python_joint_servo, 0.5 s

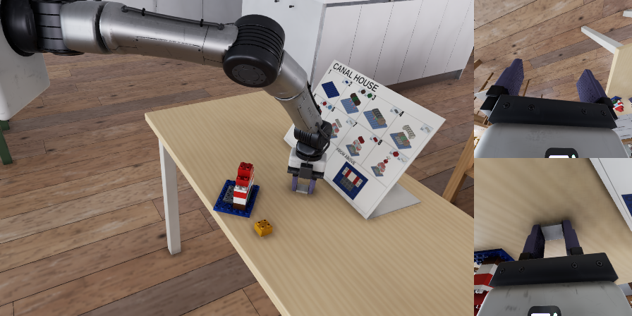R joints 81 101 -135 74 113 -40 -29, 139 -768 14, 0 0 -100, -18 -98 0, 35. L joints 82 41 -74 106 85 -97 -113, 521 177 300, 7 -6 -100, 7 -100 7, 94. Torso joints 383. Base. Camera -675 -606 640, 83 3 -56, 6 -100 5
right.servo_j([1.419, 1.767, -2.352, 1.284, 1.971, -0.707, -0.497])
right.gripper.move(0.035)
left.servo_j([1.427, 0.724, -1.290, 1.856, 1.480, -1.691, -1.967])
left.gripper.move(0.094)
torso.move(0.383)
base.move(0.000, 0.000, 0.000)

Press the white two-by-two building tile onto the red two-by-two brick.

right.servo_j([1.394, 1.807, -2.282, 1.329, 1.908, -0.738, -0.459])
right.gripper.move(0.000)
left.servo_j([1.426, 0.724, -1.290, 1.857, 1.480, -1.690, -1.966])
